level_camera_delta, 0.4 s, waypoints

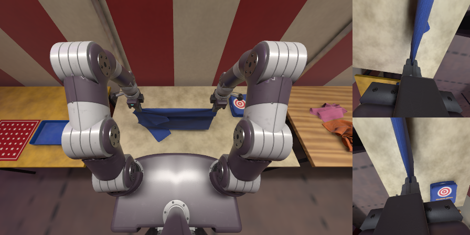R 221 622 410, 0 100 1, 1 -1 100, 4. L -214 624 414, 0 100 -1, 1 -1 -100, 4. Base. Head 0 60. Camera 916, 0 87 50, 100 0 0

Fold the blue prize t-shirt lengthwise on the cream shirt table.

R500500475500500500497 L499499475500500500496 B522500500
